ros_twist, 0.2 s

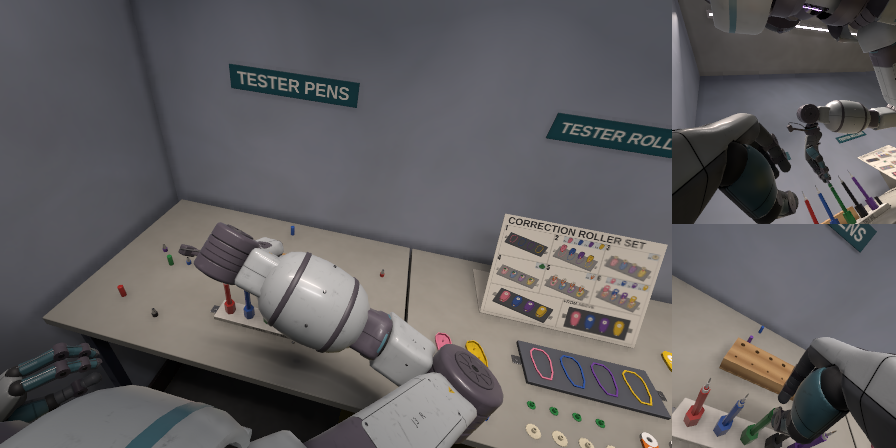R 573 -66 1005, 9 -2 -100, 98 -16 9, 5, tips 22 39 153, 24 73 156, 9 55 79. L 293 177 966, 78 -57 -26, -21 15 -96, 30, tips 22 -33 154, 30 -83 155, 6 -84 154. Base. Camera 74 -304 1598, 79 13 -60, 23 -97 8

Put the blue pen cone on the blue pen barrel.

right_twist: {linear: {x: 0.034, y: 0.078, z: 0.118}, angular: {x: 0.00, y: 0.00, z: 0.48}}
right_gripper: {position: 0.013}
right_thumb: {thumb_x: 0.001, thumb_y: -0.008, thumb_z: 0.000}
right_index: {index_x: 0.000, index_y: 0.013, index_z: -0.002}
right_middle: {middle_x: 0.000, middle_y: -0.009, middle_z: 0.017}
left_twist: {linear: {x: 0.000, y: 0.000, z: 0.000}, angular: {x: 0.00, y: 0.00, z: 0.00}}
left_gripper: {position: 0.030}
left_thumb: {thumb_x: 0.000, thumb_y: 0.000, thumb_z: 0.000}
left_index: {index_x: 0.000, index_y: 0.000, index_z: 0.000}
left_middle: {middle_x: 0.000, middle_y: 0.000, middle_z: 0.000}
cmd_vel: {linear: {x: 0.000, y: 0.000}, angular: {z: 0.00}}
